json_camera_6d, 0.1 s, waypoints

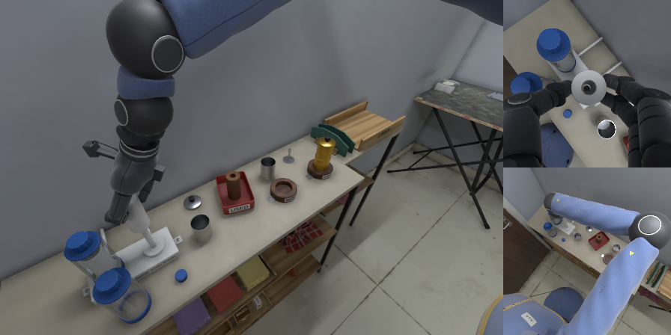R -271 82 501, -43 64 64, 9 -67 74, 38, tips 0 -31 176, 15 31 178, -15 29 177. Base. Camera 620, -1 -74 -68
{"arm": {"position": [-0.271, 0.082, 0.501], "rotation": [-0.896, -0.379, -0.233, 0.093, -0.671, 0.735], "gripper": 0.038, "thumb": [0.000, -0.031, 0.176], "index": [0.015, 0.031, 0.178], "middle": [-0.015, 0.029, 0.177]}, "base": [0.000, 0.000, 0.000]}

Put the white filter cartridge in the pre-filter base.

{"arm": {"position": [-0.270, 0.087, 0.505], "rotation": [-0.895, -0.382, -0.229, 0.098, -0.671, 0.735], "gripper": 0.023, "thumb": [0.000, -0.018, 0.172], "index": [0.015, 0.021, 0.175], "middle": [-0.015, 0.019, 0.174]}, "base": [0.000, 0.000, 0.001]}
